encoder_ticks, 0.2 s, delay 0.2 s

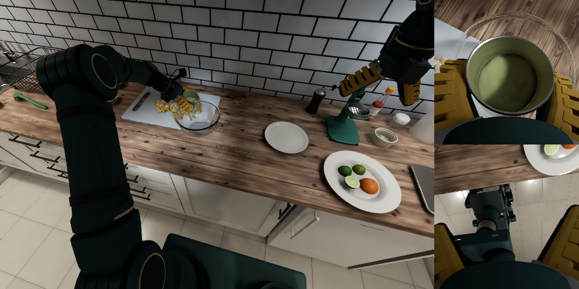R joints -18 13 -12 86 -17 84 9, 509 -231 406, 0 0 -100, 0 -100 0, 87. L joints 15 40 -8 78 37 55 65, 666 298 175, 33 -60 -73, -92 -38 -11, 61. Torso joints 181. Camera 84 20 663, 61 16 -78, 26 -97 0
1839,2194,1909,3031,1851,3000,2148,87,2224,2508,1954,2936,2469,2676,2789,61,181

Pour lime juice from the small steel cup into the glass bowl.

1839,2194,1909,3031,1851,3000,2147,87,2228,2522,1949,2904,2461,2689,2793,52,181
